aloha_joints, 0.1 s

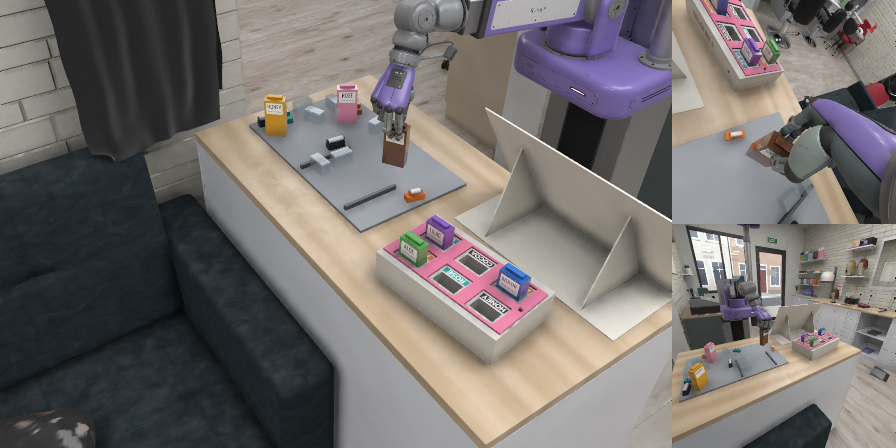R joints 5 96 20 16 -71 -37, 613 10 1046, -10 -9 -99, 86 50 -14, 21, tips 14 29 122, 24 64 123, 6 65 123, -8 29 64, -17 31 56. Torso joints 709. Base. Camera 1453 959 1869, -44 -61 -65, -82 58 1
[0.082, 1.675, 0.020, 0.278, -1.246, -0.653, 0.22, 0.014, 0.029, 0.122, 0.024, 0.064, 0.123, 0.006, 0.065, 0.123, -0.008, 0.029, 0.064, -0.017, 0.031, 0.056, 0.709, 0.000, 0.000, 0.000]

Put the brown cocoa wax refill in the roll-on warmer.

[-0.042, 1.699, 0.027, 0.190, -1.215, -0.454, 0.06, 0.016, 0.043, 0.117, 0.023, 0.055, 0.121, 0.006, 0.058, 0.120, -0.008, 0.029, 0.064, -0.017, 0.031, 0.057, 0.709, 0.000, 0.000, 0.000]
